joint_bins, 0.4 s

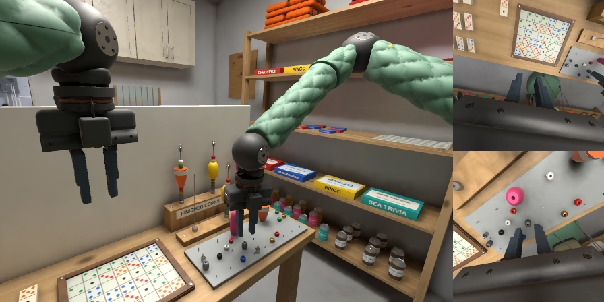R joints 121 13 -121 119 108 -56 109, 570 99 69, 0 0 -100, -29 -96 0, 24. L joints -45 105 62 125 108 -96 51, 568 410 257, 0 0 -100, 5 -100 0, 24. Torso joints 539. Camera 215 438 401, 77 -58 -25, -60 -80 3

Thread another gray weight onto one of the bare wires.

127 127 127 128 126 129 129 55 128 128 128 128 128 128 128 56 128
